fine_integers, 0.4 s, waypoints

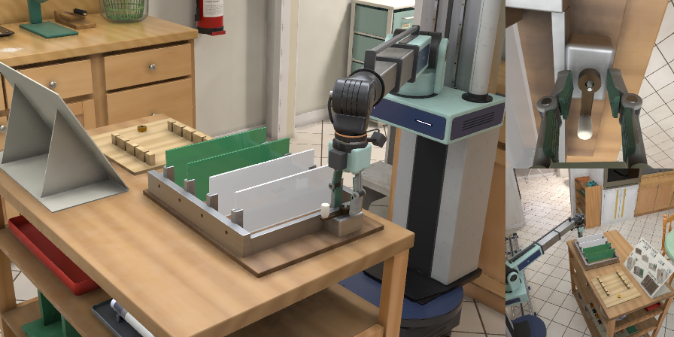R 764 419 73, 0 0 -100, -11 99 0, 36. Base. Camera 1710 1287 688, -58 -72 -39, -78 62 1
76438,41875,7290,1661,-31365,-30,3574,0,0,0

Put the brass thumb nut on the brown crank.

76562,40141,14739,1690,-31906,-422,3576,-1,2,0
